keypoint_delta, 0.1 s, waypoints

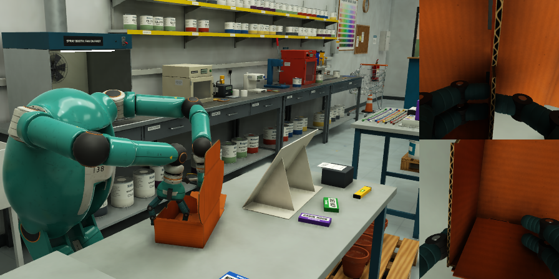R -132 581 1281, -12 99 2, 99 12 -4, 71, tips 0 -44 145, 12 43 145, -12 45 145. L 5 604 1463, 12 99 -3, 25 0 97, 0, tips 0 9 128, 12 -6 129, -12 -6 129. Base. Camera 1438, 0 23 97, 100 -1 0

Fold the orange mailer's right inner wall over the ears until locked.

R501504497502500499493500498t500501500i500499500m500498500 L500510501497500502496501502t500488494i500509495m500509496 B500499500
